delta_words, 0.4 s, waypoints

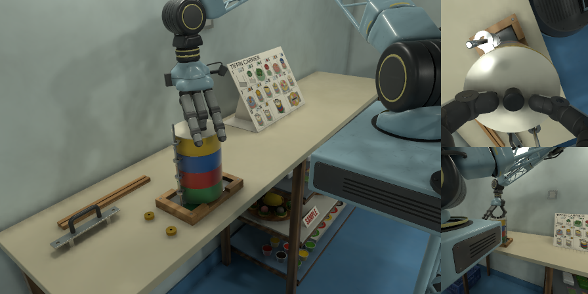R -82 364 856, 3 100 -4, 37 -5 -93, 36, tips 0 -32 157, 30 116 164, 0 28 160, -30 117 163. Base. Camera 592, -2 45 89, 100 4 0

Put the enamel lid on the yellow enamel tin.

R up 3 tipaway 0 open 2t500499501i500508493m500500500r500506495 B500500500
